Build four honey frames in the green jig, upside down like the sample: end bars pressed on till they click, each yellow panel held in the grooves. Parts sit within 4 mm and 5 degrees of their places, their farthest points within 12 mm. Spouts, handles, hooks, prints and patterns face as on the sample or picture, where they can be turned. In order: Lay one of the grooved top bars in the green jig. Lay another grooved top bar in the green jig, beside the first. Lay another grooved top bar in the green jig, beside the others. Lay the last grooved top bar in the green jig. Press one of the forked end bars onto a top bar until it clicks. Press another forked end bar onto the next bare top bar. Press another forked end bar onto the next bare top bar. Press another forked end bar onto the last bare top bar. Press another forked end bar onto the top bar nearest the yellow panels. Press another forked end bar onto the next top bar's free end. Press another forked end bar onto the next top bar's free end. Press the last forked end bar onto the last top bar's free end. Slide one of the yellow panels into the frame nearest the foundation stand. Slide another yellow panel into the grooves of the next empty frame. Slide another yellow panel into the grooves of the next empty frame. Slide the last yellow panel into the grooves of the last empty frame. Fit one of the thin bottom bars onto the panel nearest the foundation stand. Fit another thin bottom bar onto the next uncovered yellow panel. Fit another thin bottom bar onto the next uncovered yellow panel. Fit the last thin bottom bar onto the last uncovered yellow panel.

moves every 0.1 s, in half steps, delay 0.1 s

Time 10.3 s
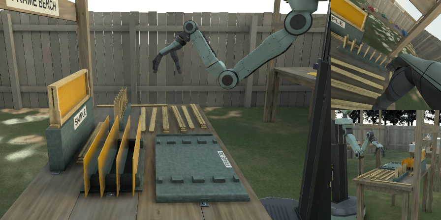C515 R503548649500600500402500520115t519487648i527625649m505626650r484626645e584556625

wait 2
Ri501500500m501500500r500488501
Ri502500500m502500500r500451492
Ri503500500m502500500r502431465
Rm502500500r503443438
Rr504475447
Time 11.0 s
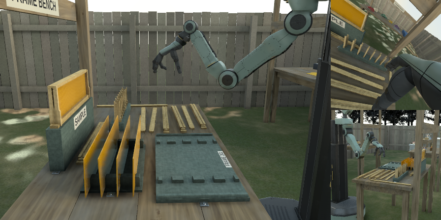C515 R503548649500600500402500520115t519487647i530625649m507626650r486553608e584556625

Rr501495472
hold
hold
R500496500r500500499
R500484500e500484500
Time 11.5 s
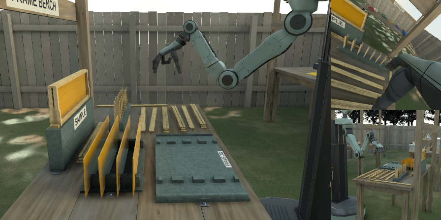C515 R503548649500600500402500520115t519487647i530625649m508626650r487548580e584556625

R500470500e500468500
R500458500e500458500
R500450500e497454501
R500446500e495452502
R500454500e497458501
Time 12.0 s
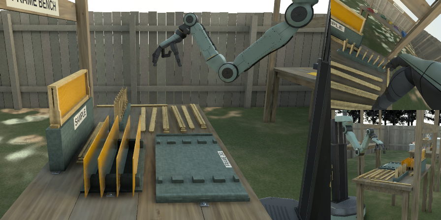C515 R503535649500600500402500520115t519487647i530625649m508626650r487548580e583544626

R500462500e500462500
R500464500e503462499
R500460500e500460500
R501462498e500462500
R501462498e500464500
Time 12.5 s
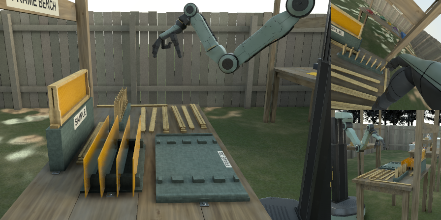C515 R503524649500600500402500520115t519487647i530625649m508626650r487548580e583533626

R500464500e502464501
R500472500e505468498
Re508482497
R500498500
hold
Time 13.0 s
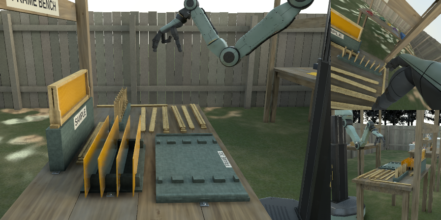C515 R503519649500600500402500520115t519487647i530625649m508626650r487548580e584527625

hold
hold
hold
B505500506
B515500518
B527501532
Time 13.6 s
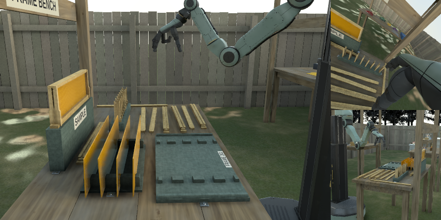C515 R502518648500600500402500519115t519487647i530625649m508626650r487548580e583527625

R490506498 B537501543
R489506495 B544502550
B546502554
B545502553
B541502547
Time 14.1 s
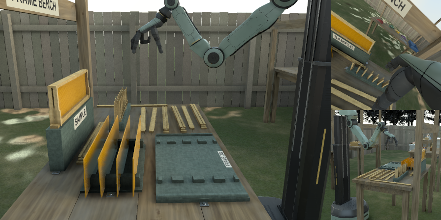C515 R474519621500600500400500503115t519487647i530625649m508626650r487548580e559527612

B534501539
B524501527
B511500514
R508496506
hold
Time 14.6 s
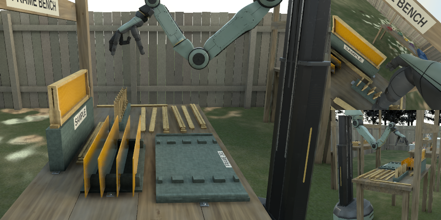C515 R455519597501600500401501490115t519487647i530625649m508626650r487548580e541527599

hold
hold
hold
hold
hold
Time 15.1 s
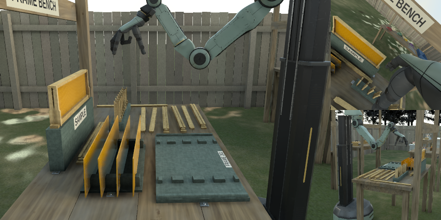C515 R456519598500600500401500490115t519487647i530625649m508626650r487548580e541527600

R511504505t500501500i500498501m500499500
R518516508t500504501i500493501m500496500
R534534518t500507501i500490501m500493500
R549544527500502500500t500509501i500490500m500490500
R564554534t500510500i500491499m500489500
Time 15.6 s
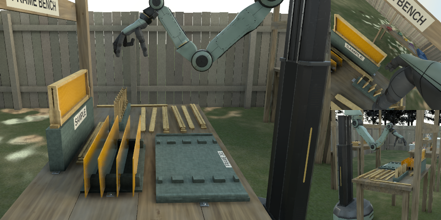C515 R462524601500600500400500490106t520493649i530616650m508620650r487548580e549534601

R572560535t500510500i500490500m500489500
R571566537500502500500t500510500i500490500m500490500
R571566537t500510500i500490500m500490500
R571566537t500511500i500490500m500490500
R571564537500502500500t500511500i500489500m500489500
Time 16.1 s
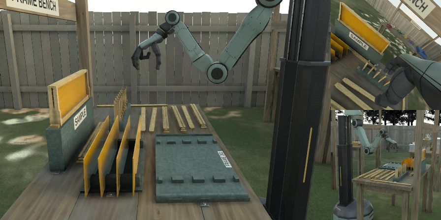C515 R480540610499600500400499492076t520507649i530601650m508604650r487548580e567546603

R573564538t500510500i500489500m500489500
R574564536t500510500i500495500m500489500
R572566535501502498500t500508500i500496500m500495500
R571566537t500502500m500497500
R571564537t500499500i500499500
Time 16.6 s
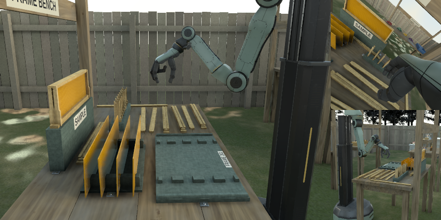C515 R500558620498600500400498493046t520523649i530588650m508588650r487548580e592556601

R571564537500502500500t500505499i500496499m500495499r500500499
R573564538t500501500i501500500m500499500r499500500
R574566536t500503500i500499500m500499500r499500500
R571566537501502498500t500499500i500502500m500502500r500500501
R571564537i500501500m500501500
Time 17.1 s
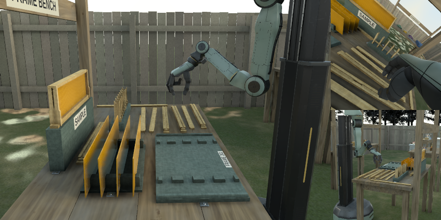C515 R520576631498600499400498494041t520526649i531586650m508585650r486548579e613559592

R571564537500502500500
R569564536
R565558532503502499500
R556550528
R539534520501502498500
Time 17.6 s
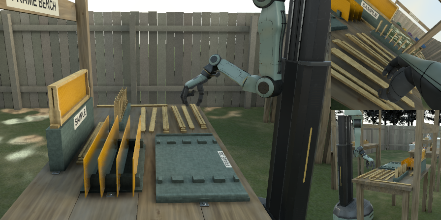C515 R540594641497600499400497496043t520525648i531587650m508586650r486548580e622558581

R524522511
R509510504
R502502501
hold
hold
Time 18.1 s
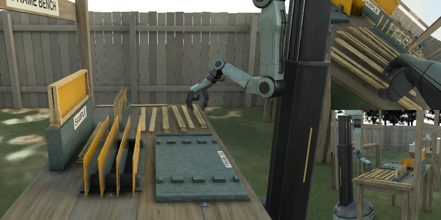C515 R546599644498600500400498497043t520525648i531587650m508586650r486548580e623558579

R499506502t500503500i500497500m500497500
R497516501t500505500i500495500m500496500
R497526501i500495500m500495500
R497528501t500504500i500495500m500495500
R498522499t500503500i500495500m500496500
